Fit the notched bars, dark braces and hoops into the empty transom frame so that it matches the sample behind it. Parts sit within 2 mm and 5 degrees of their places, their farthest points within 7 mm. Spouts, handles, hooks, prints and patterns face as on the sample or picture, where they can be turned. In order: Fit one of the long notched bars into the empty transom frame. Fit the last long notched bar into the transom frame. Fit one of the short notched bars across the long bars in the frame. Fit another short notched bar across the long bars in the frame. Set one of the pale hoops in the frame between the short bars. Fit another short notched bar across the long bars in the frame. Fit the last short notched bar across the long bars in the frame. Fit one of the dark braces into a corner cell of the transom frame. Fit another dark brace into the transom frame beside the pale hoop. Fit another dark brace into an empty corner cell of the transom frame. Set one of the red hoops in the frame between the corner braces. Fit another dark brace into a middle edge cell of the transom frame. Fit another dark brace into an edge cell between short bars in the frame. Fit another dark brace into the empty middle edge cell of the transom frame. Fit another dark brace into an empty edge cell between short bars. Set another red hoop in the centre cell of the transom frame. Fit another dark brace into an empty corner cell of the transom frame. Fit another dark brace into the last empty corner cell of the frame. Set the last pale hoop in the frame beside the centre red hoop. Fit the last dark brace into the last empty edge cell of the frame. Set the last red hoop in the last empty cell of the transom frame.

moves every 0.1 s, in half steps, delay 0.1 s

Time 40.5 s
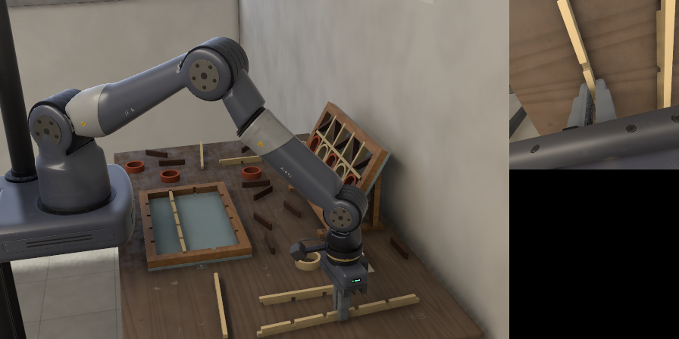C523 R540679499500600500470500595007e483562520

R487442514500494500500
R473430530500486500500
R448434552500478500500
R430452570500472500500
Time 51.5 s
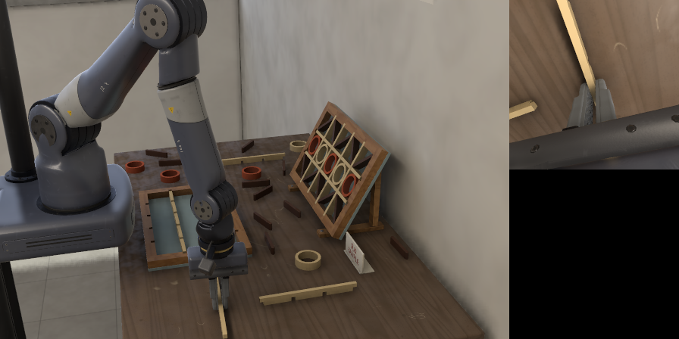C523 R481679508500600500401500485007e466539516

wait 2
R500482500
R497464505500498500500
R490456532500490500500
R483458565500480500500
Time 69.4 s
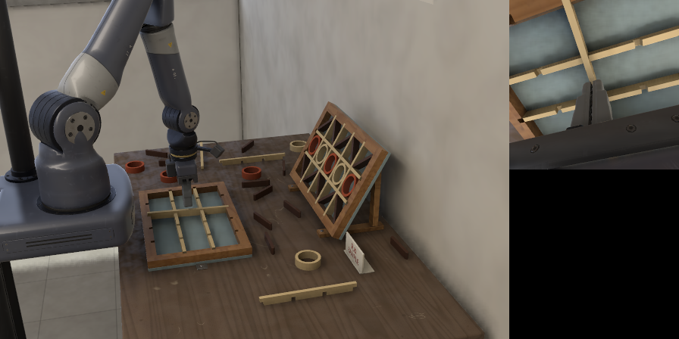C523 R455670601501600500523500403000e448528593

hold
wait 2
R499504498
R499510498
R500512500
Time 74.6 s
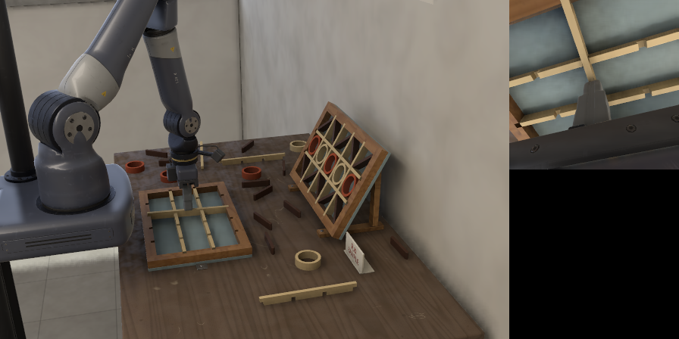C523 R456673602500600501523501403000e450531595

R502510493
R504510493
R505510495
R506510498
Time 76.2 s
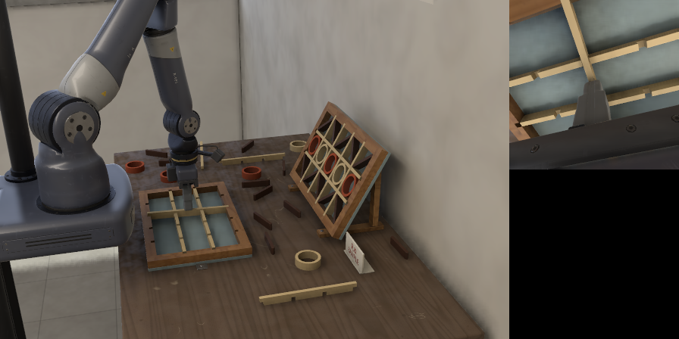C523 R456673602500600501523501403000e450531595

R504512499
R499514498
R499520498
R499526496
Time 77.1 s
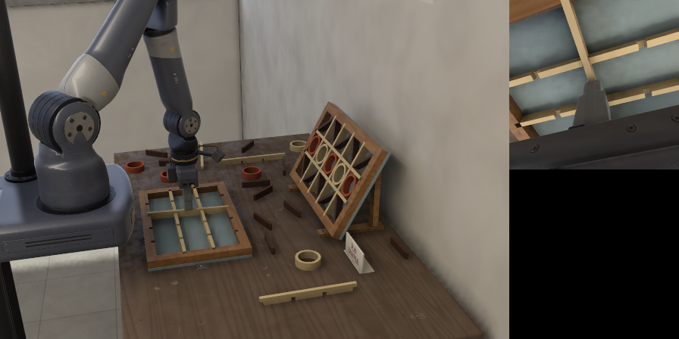C523 R456673602500600501523501403000e450531595

R499530496
R499532498
hold
hold
R499520498
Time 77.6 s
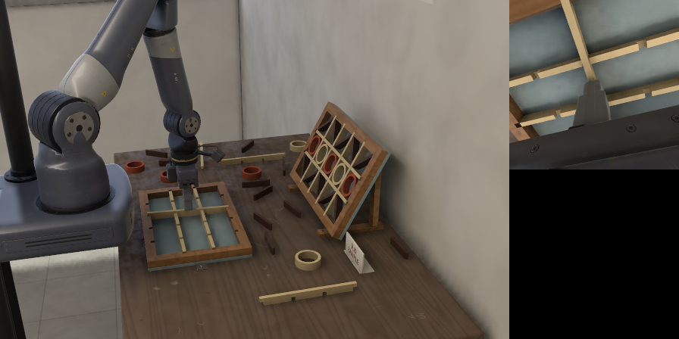C523 R456673602500600501523501403000e450531595

R499512496
R502510493
R504510493
R505510495
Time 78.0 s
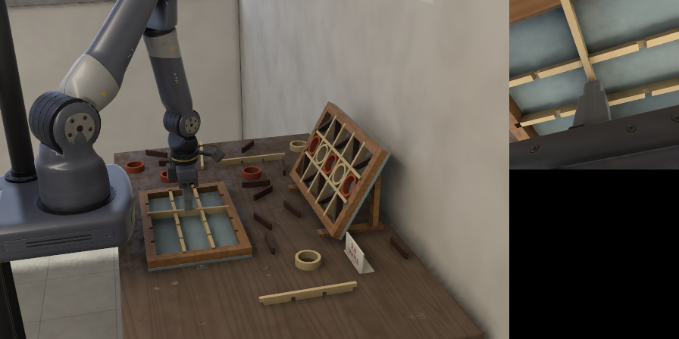C523 R456673602500600501523501403000e450531595

R506510498
R505510503
R501510504
R499510504
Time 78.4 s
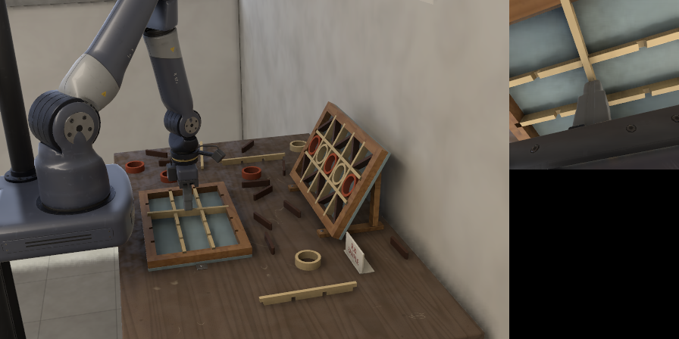C523 R456673602499600500523501403000e450531595

R495510504
R494510500
R493510496
R495510491
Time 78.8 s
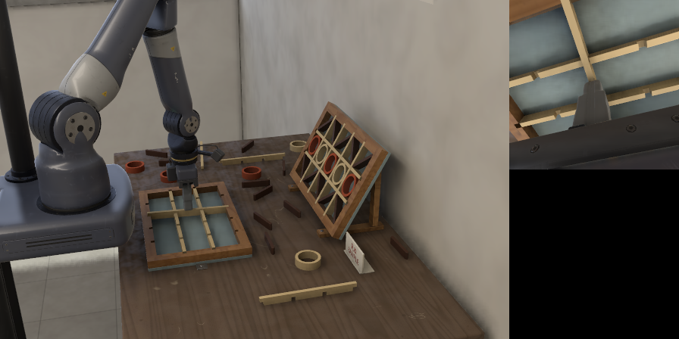C523 R456673602501600500523500403000e449531595

R497510490
R502510491
R504510493
R505510496
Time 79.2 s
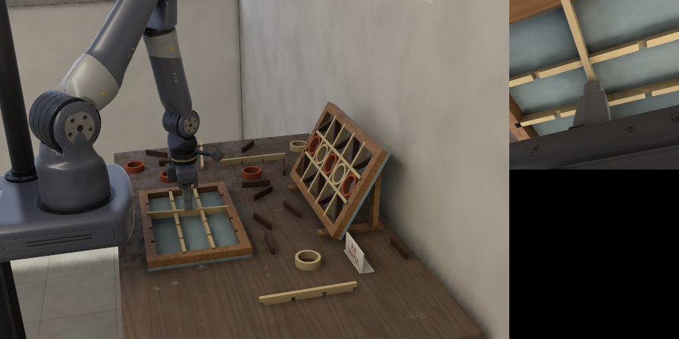C523 R456673602501600501523501403000e450531595

R506510498
R504514499
R499518498
R499524498
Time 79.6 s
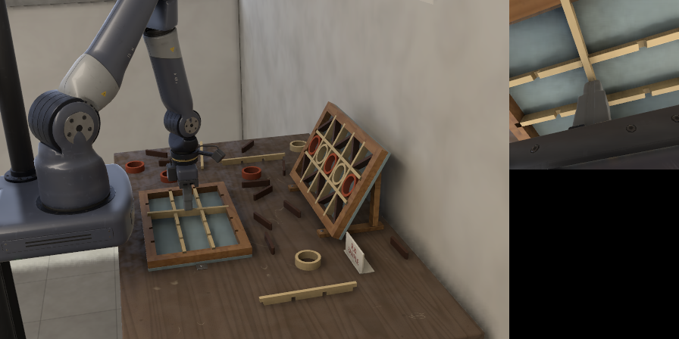C523 R456673602499600501523501403000e450531595

R499530496
R499532496
hold
hold
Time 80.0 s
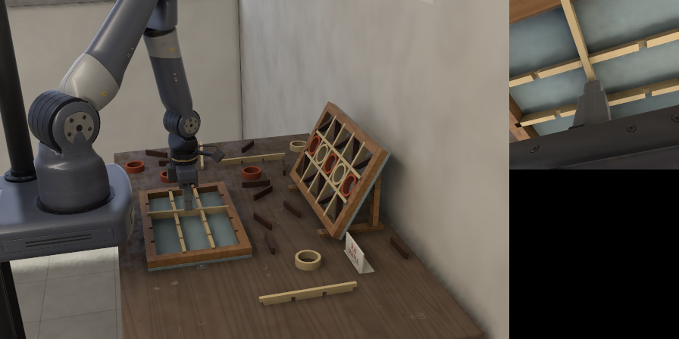C523 R456673602500600501523501403000e450531595

R499514496
R499498496
R499484498
R499476498
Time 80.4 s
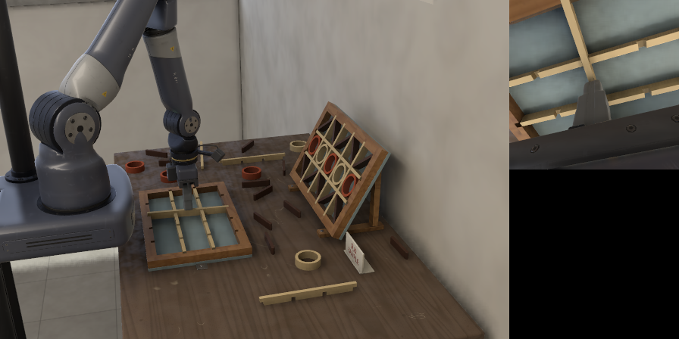C523 R455672601500600500523500403000e449531595

R499482498
hold
hold
hold
R466502491
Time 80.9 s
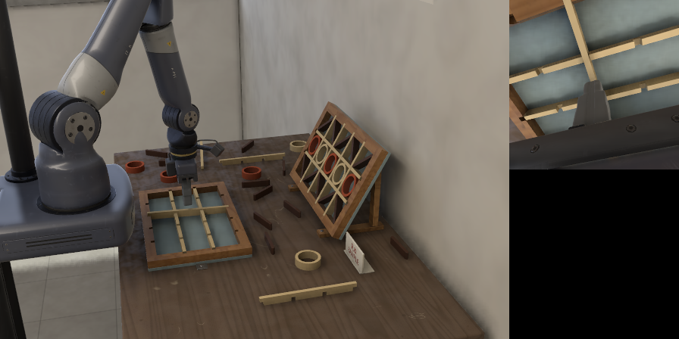C523 R455670602500600501523500403000e447528593

R437502484
R451500487
R484500494
hold
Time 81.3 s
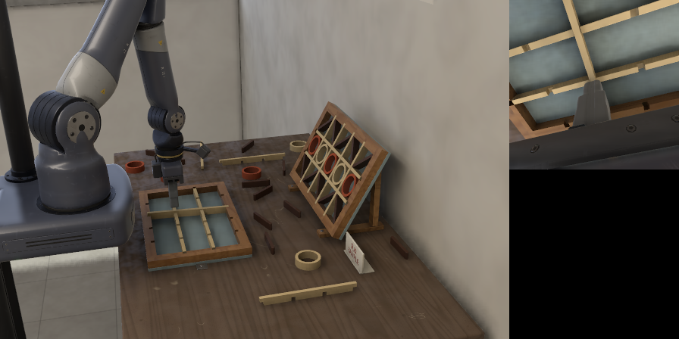C523 R447670599501600501523500403000e444527595

hold
hold
hold
hold
B495500500
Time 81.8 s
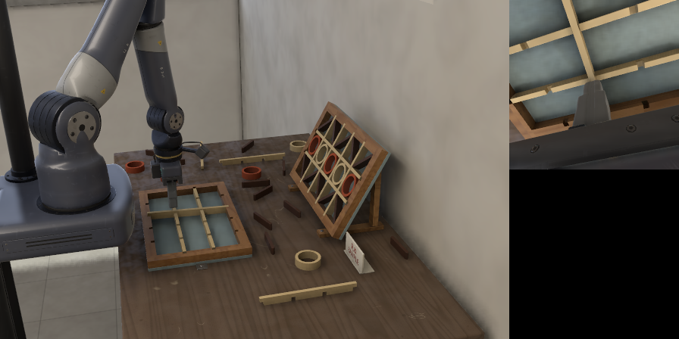C523 R447670599500600501523500403000e444527595

B484500500
B471500500
B467500500
B474500500
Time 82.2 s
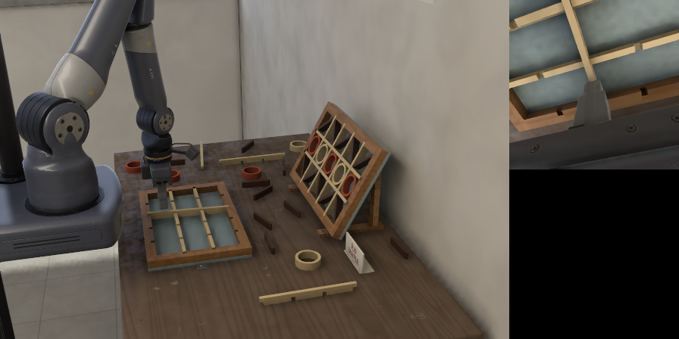C523 R438670597500600501523500403000e437527594

hold
hold
hold
R499500498
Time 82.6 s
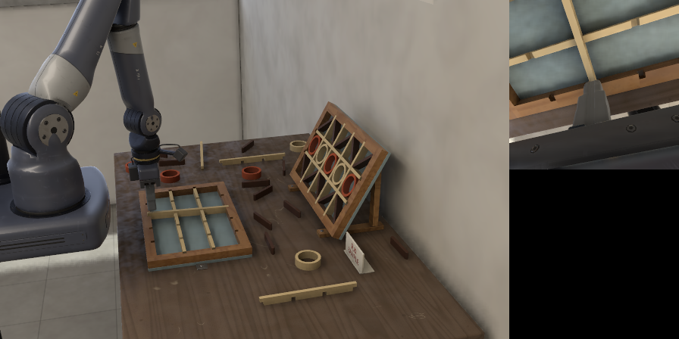C523 R434670596500600501523500403000e431527592

hold
hold
hold
R511502501500500500520
R520506505
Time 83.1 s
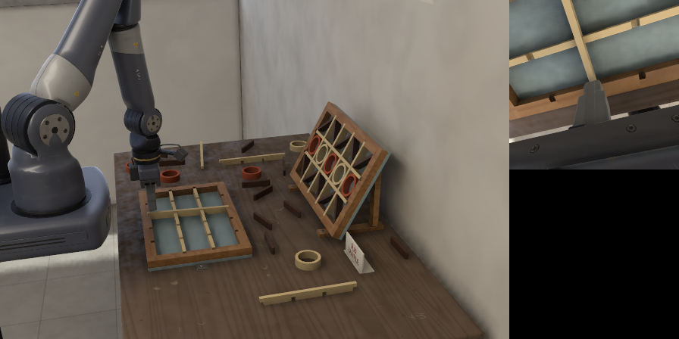C523 R434670596500600501523500403000e431527593

R516506504
hold
R499498498500502500500
R499498498
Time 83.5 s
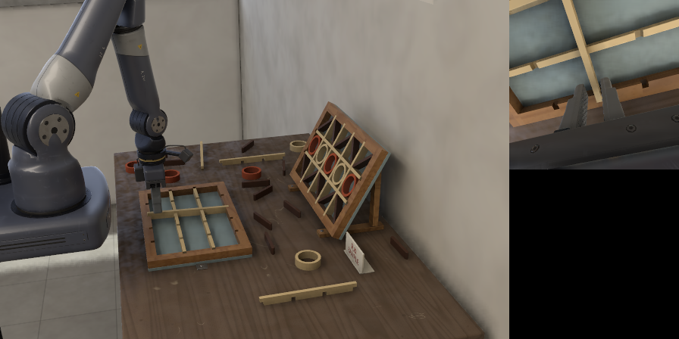C523 R437671597500600500523500403020e433529593

hold
hold
R499512498
R499524498500498500500
R501520498
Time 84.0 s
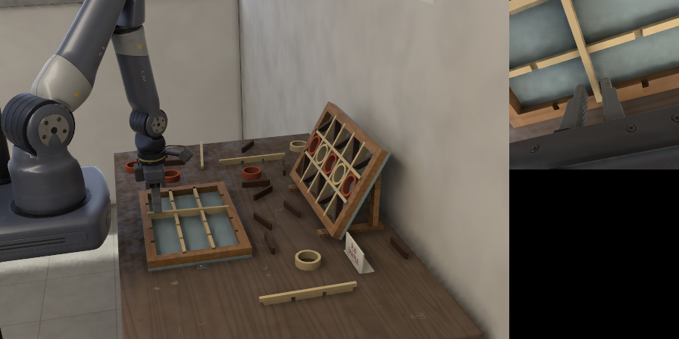C523 R437672597500600500523500403020e434529593

hold
R499500498
hold
hold
R499500498500500500480
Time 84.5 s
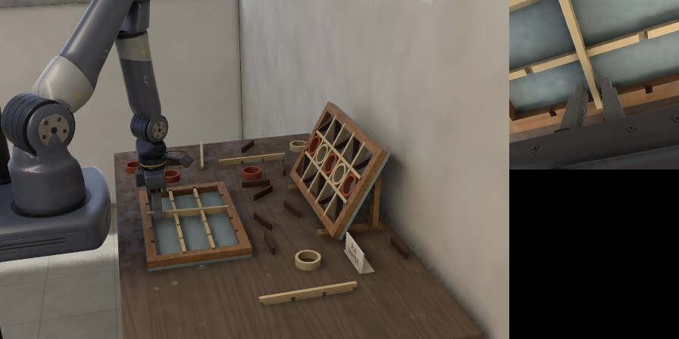C523 R437675597500600500523500403020e435532595

hold
hold
hold
hold
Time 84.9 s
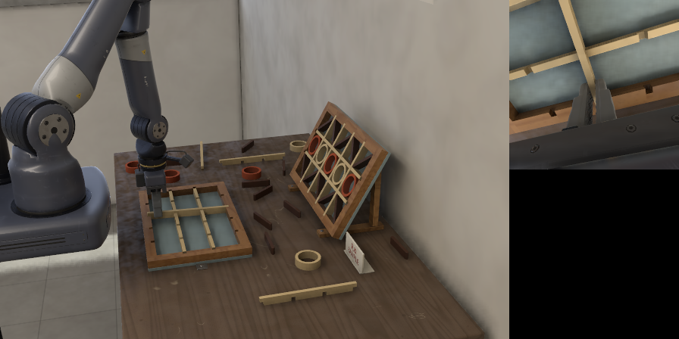C523 R437675597500600500523500403008e435532595

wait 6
R502498499
R508498500 B497500500
R515498502 B493500500
R522498504 B489500500
R524498504 B488500500
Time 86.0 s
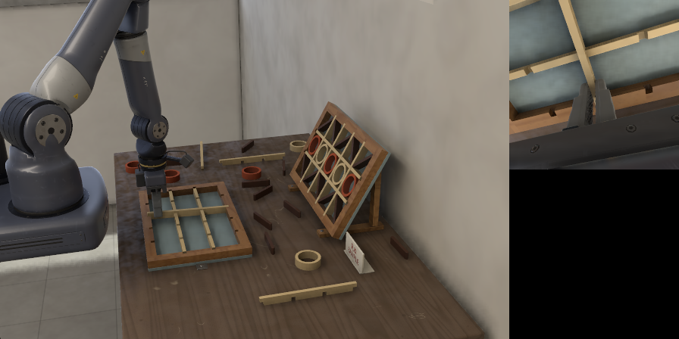C523 R437675597500600500523500403007e435532594

R524498504 B488500500
R519500503 B489500500
R515500502 B492500500
B496500500
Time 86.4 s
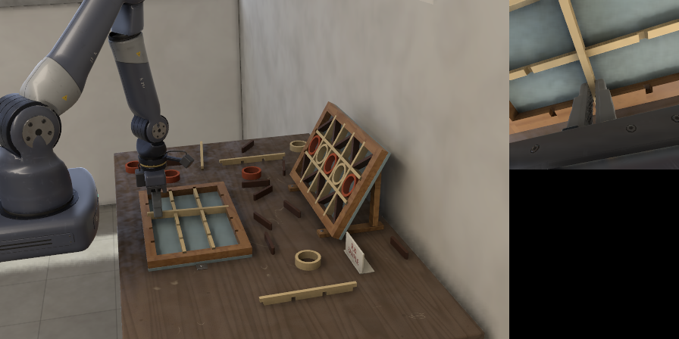C523 R437675597500600500523500403007e432532592

hold
hold
R499498498500500500500
R500498500
R499498502
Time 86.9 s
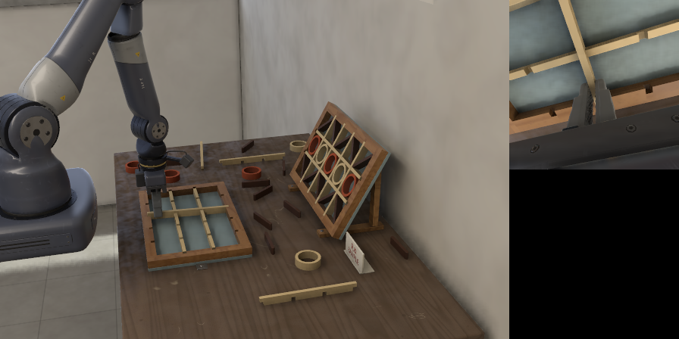C523 R437675597500600500523500403007e431532591

hold
hold
R500504500
R500510500
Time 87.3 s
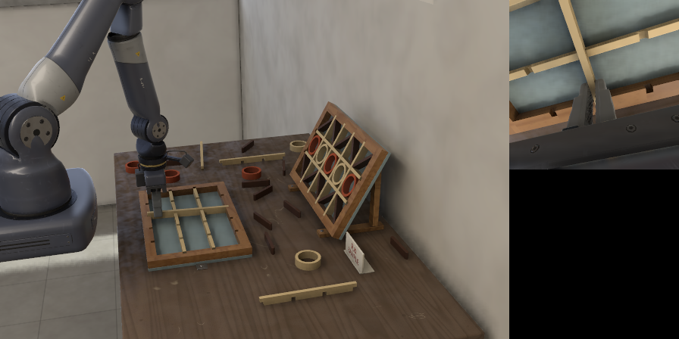C523 R437675598500600500523500403007e431532591

R500514500
R500516500
R499514498
R499512498
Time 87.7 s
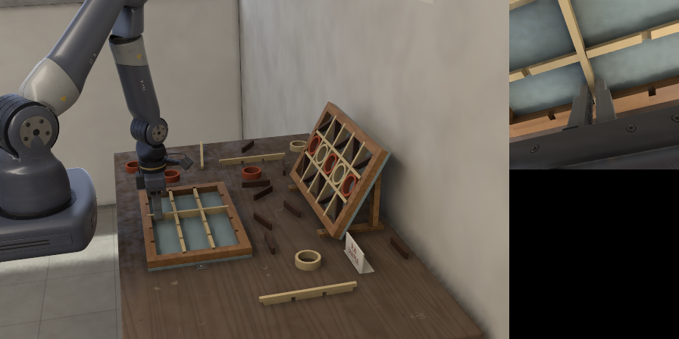C523 R437677598501600500523500403007e432534593

hold
hold
R499506498500500500513
R499500498
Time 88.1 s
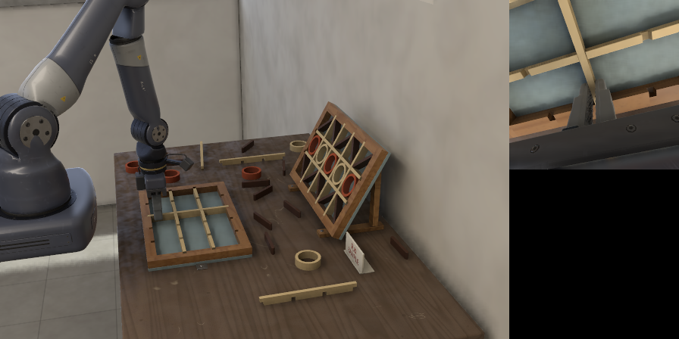C523 R437677598500600500523500403007e432534593

hold
hold
hold
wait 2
R500482500
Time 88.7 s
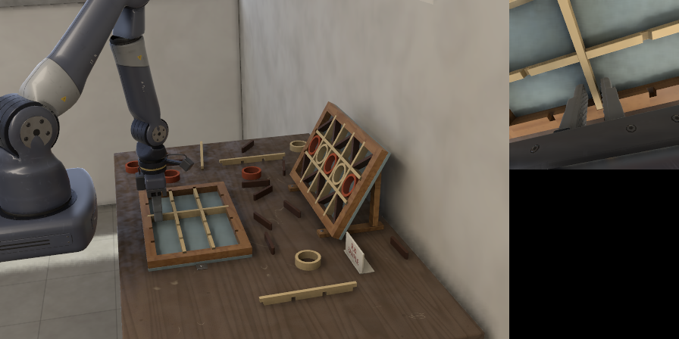C523 R437677598500600500523500403020e432535593

R503466495500500500503
R520460474
R542464449
R558474427
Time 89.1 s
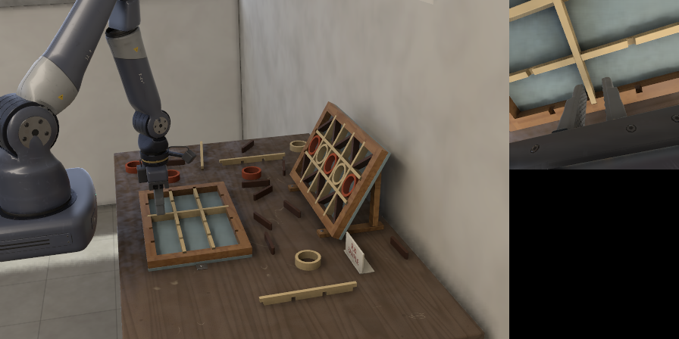C523 R440670594500600500523500403023e430529587

R569484414
R576492408500498500500
R576494408
R574496408
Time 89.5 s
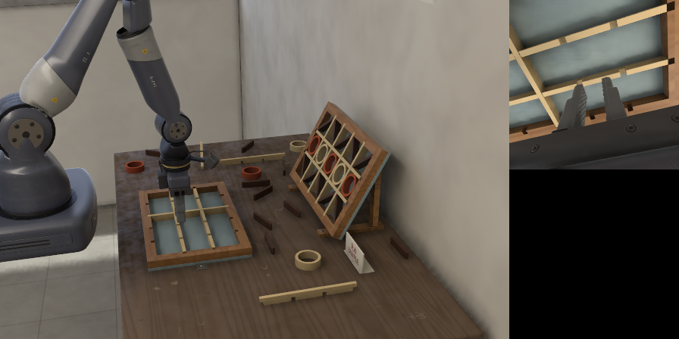C523 R456667576500600501524501403023e438526570

R576498408
R578498407
R576500410500498500500
R576500408
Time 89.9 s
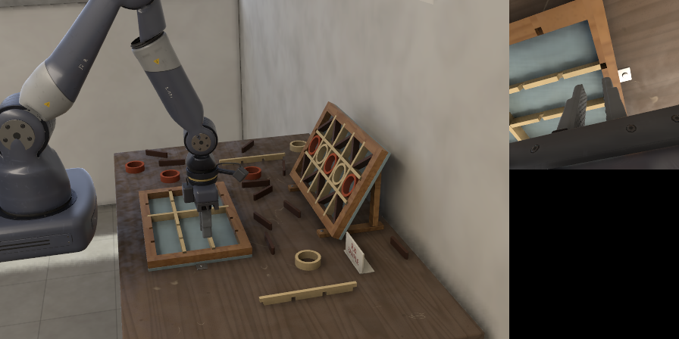C523 R472666557500600501524501403023e444528554

R574500408
R572502411
R576504408498498499500
R574504410
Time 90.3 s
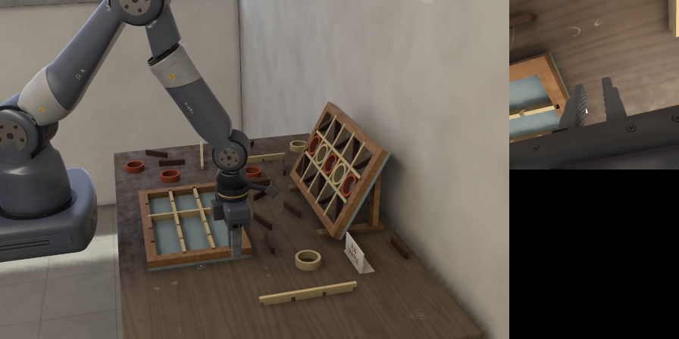C523 R489667537500600501525501403023e450533541

R571504413
R563506422
R551508438
R536510457
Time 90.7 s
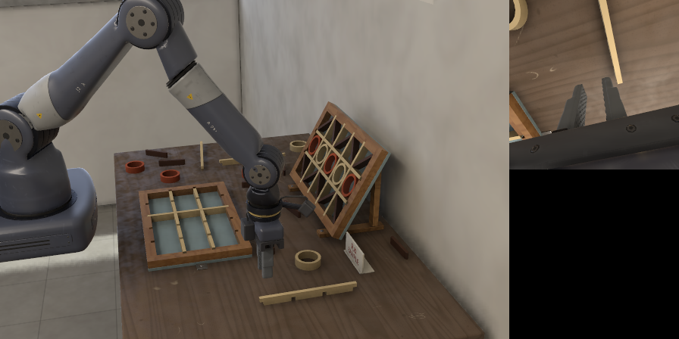C523 R505668519500600500526501403023e455541530

R523510473
R511506487
hold
hold
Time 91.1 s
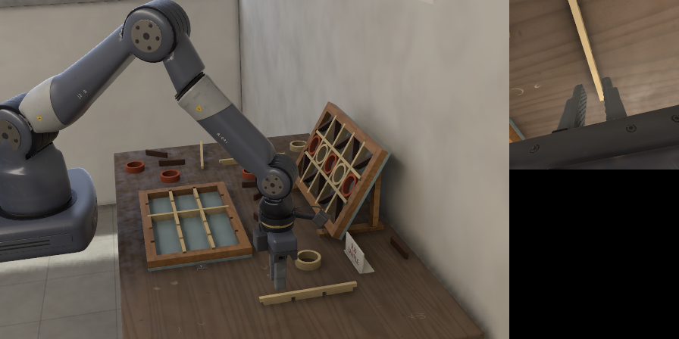C523 R509670514500600500526500403023e458546526

hold
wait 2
R497498503
hold
hold
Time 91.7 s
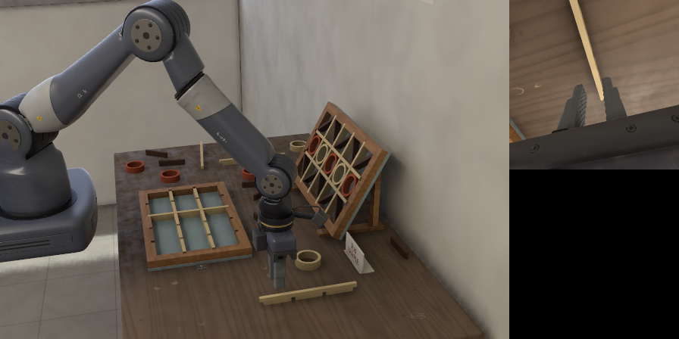C523 R509670514500600500526500403023e458546527

hold
R524500504
R550504509
R563516511500502500500
R563524511
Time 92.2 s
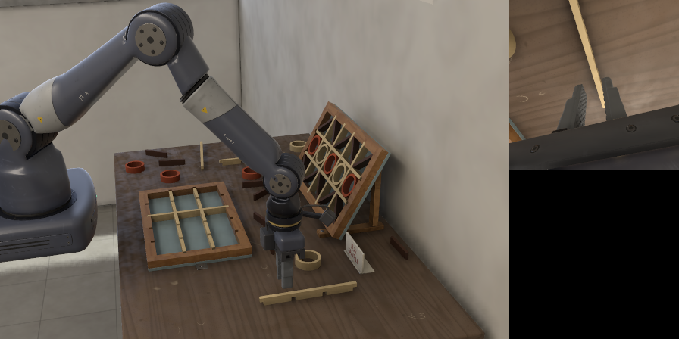C523 R515670515500600500526500403023e460549527

R546530508500502500500
R522532504
R507528502
R500518500
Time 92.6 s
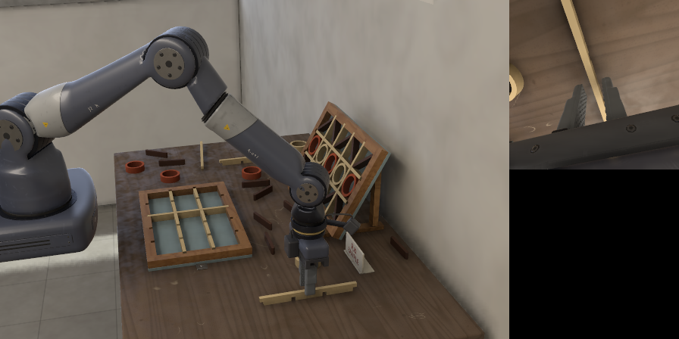C523 R525677517499600500524500403023e466560529

R500506500
hold
hold
hold
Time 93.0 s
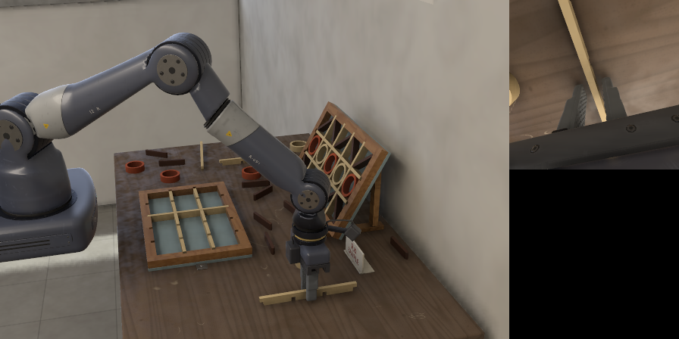C523 R525679517500600500524500403023e467562529

R498498499500500500477
hold
hold
hold
hold
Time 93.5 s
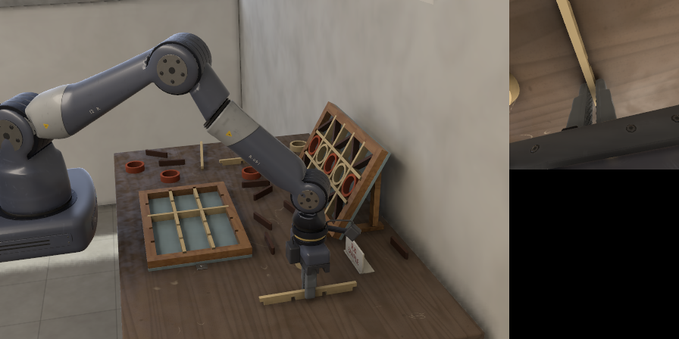C523 R525679517500600500524500403008e467562528

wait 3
R498482501
R495466504
R480456524
R463458552
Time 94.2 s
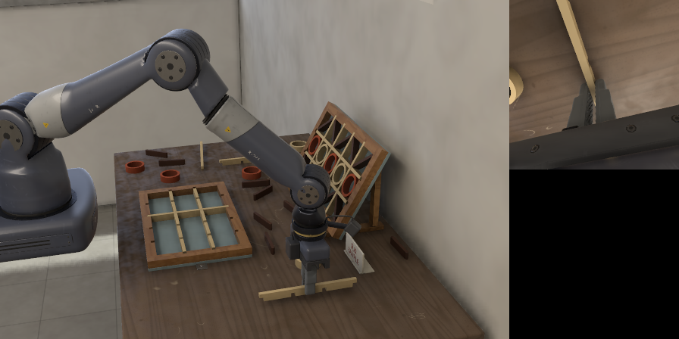C523 R525676517500600500524500403007e465559529

R447468577
R434480591
R429486595
R430490597
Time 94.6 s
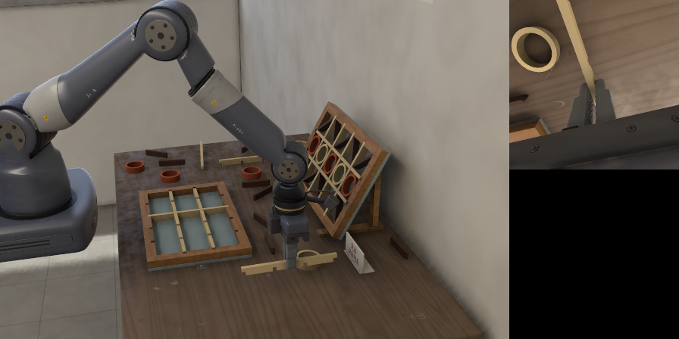C523 R514669532500600500524500403007e460547537

R432494596
R430494597
R428494599502502501500
R428496597
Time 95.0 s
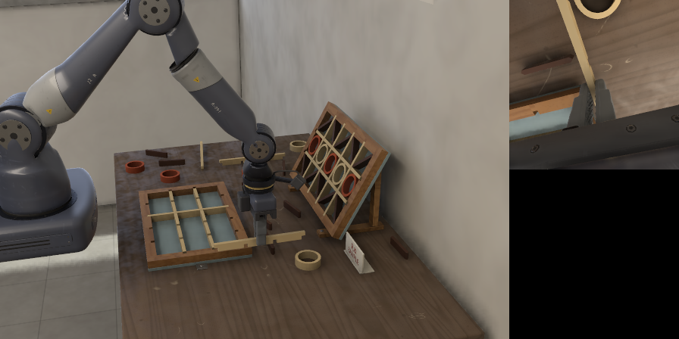C523 R499668553500600500524500403007e454538550

R429498595
R431498594500500500500
R432498596
R430500599
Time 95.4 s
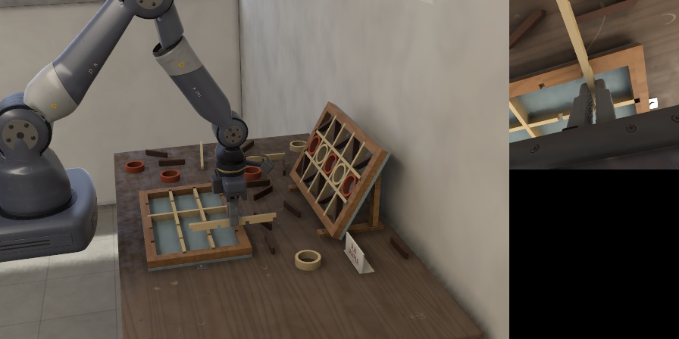C523 R483668574500600500523500403007e448534564

R432500596
R431500594
R431502594
R431504594
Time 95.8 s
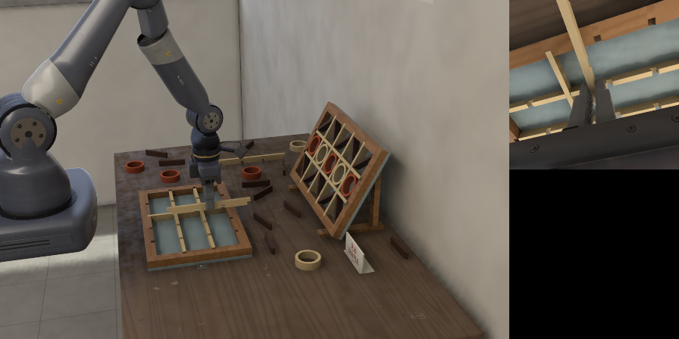C523 R468668596500600500523500403007e440532579

R440506583
R453506567502502499500
R467508545
R479510527
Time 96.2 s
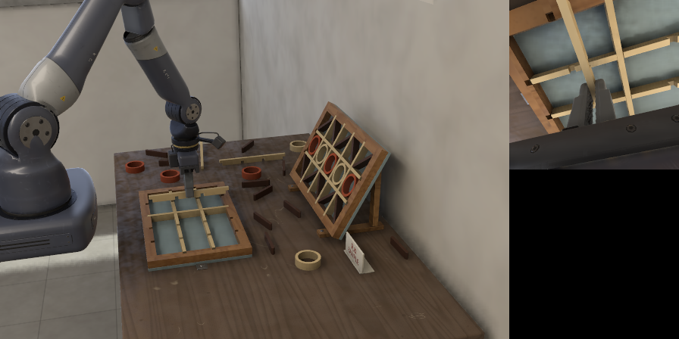C523 R454669614500600500523500403007e431533591

R491508513
hold
R499498498
hold
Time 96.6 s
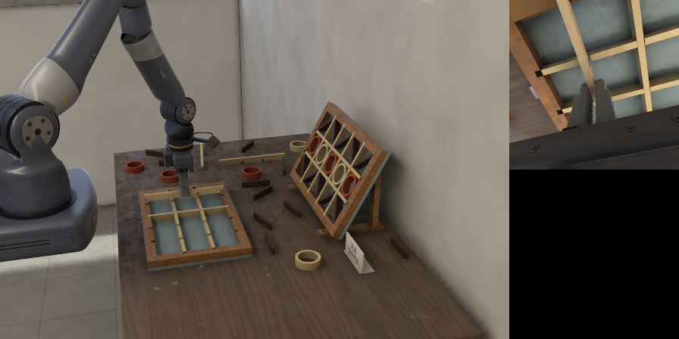C523 R452671618500600500522500403007e430534595

hold
hold
R501498496
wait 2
R501500498
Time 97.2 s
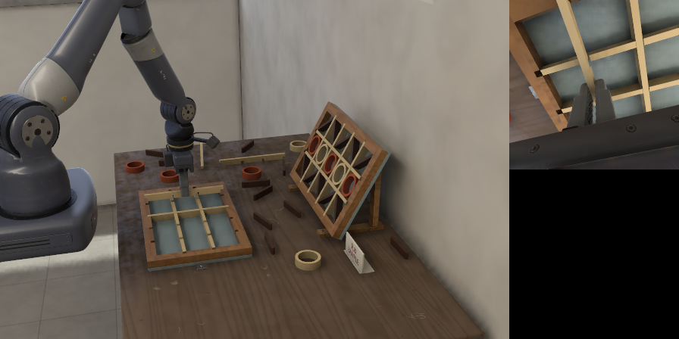C523 R452671618500600500522500403007e430534594

hold
hold
R499504498
R499512498500498500500
R499512498
